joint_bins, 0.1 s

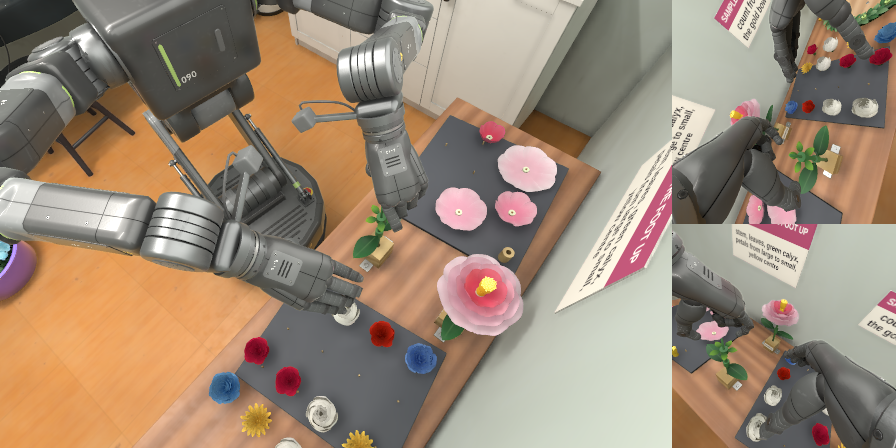R joints -61 145 75 76 116 -51 19, 624 -102 224, -14 31 -94, 91 41 0, 96, tips 15 -12 123, 21 106 124, 4 106 125, -13 107 122, -28 104 102. L joints 96 19 -64 80 61 -91 27, 607 56 206, -3 16 -99, -90 42 10, 40, tips 15 -8 119, 15 -83 117, 6 -44 74, -10 -40 66, -21 -39 60. Torso joints 198. Base. Camera 806 -193 747, -38 26 -89, 64 77 -5

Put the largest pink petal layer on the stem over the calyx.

128 128 128 128 128 128 128 255 128 128 128 128 128 128 128 128 128 128 128 128 128 128 128 128 133 130 129 129 127 126 70 129 125 127 129 131 128 128 128 128 128 128 128 128 128 128 128 128 128 128
